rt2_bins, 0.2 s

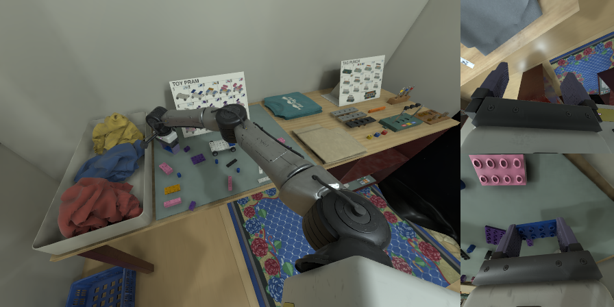R 657 -465 69, 0 -1 -100, 99 -15 0, 63. L 367 446 307, 0 0 -100, 0 -100 0, 94. Head -69 47. Camera 190 -74 602, 25 -63 -73, -93 -36 0

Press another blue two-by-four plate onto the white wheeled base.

0 93 105 128 128 128 91 108 128 128 128 128 128 128 0 128 128
